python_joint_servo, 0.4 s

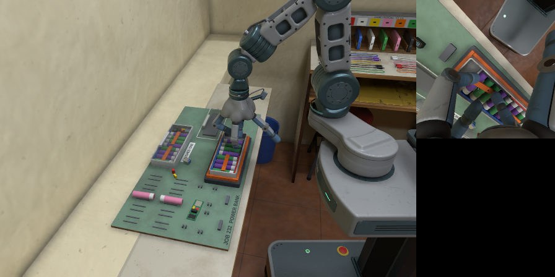R joints 66 -63 5 135 -1 41 -79, 399 -160 64, 0 1 -100, 23 97 1, 38, tips 0 -29 158, 126 0 136, 0 28 157, -20 0 125. Torso joints 562. Base. Camera 458 687 686, 4 -81 -59, -100 -2 -3
arm.servo_j([1.152, -1.104, 0.085, 2.349, -0.019, 0.707, -1.377])
arm.gripper.move(0.038)
arm.move_thumb(0.000, -0.029, 0.158)
arm.move_index(0.126, 0.000, 0.136)
arm.move_middle(0.000, 0.028, 0.157)
arm.move_ring(-0.020, 0.000, 0.125)
torso.move(0.562)
base.move(0.000, 0.000, 0.000)

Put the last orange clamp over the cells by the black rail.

arm.servo_j([1.158, -1.099, 0.088, 2.343, -0.019, 0.710, -1.396])
arm.gripper.move(0.039)
arm.move_thumb(0.000, -0.028, 0.158)
arm.move_middle(0.000, 0.029, 0.157)
